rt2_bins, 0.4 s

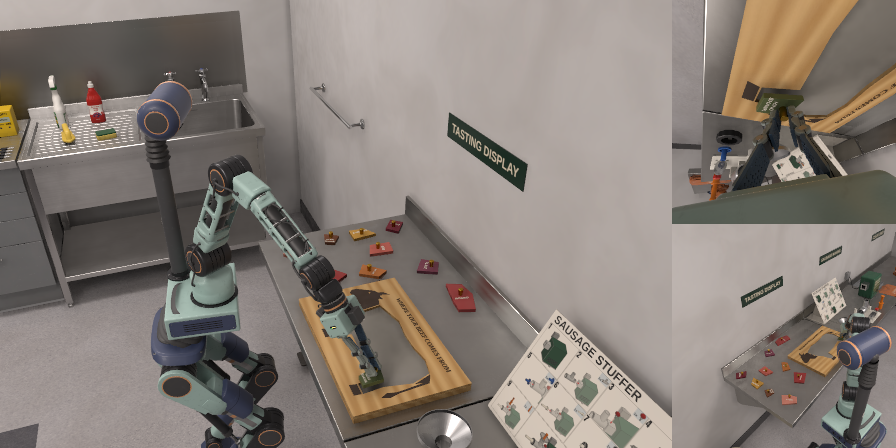R 424 -485 81, 41 -34 -85, 64 77 0, 15. Base. Camera 155 -1556 1142, 15 85 -50, 98 -19 -2

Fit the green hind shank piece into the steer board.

0 129 127 119 128 128 128 240 128 128 128
